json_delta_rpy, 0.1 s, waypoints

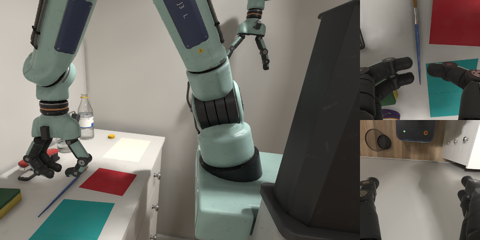R 443 78 1258, 0 0 -100, 0 100 0, 152, tips 0 -92 177, 15 90 178, -15 90 178. L -21 627 914, 0 0 -100, 2 -100 0, 23, tips 0 24 158, 15 -22 160, -15 -22 160. Camera -444 293 1237, 95 5 -29, 8 -99 9

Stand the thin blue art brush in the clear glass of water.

{"right": {"position": {"x": -0.2, "y": 0.2, "z": 0.1}}, "left": {"position": {"x": -0.4, "y": 4.1, "z": -38.5}, "thumb": {"thumb_x": 0.0, "thumb_y": -0.8, "thumb_z": -0.4}, "index": {"index_x": 0.0, "index_y": -0.8, "index_z": 0.3}, "middle": {"middle_x": 0.0, "middle_y": -0.8, "middle_z": 0.3}}}
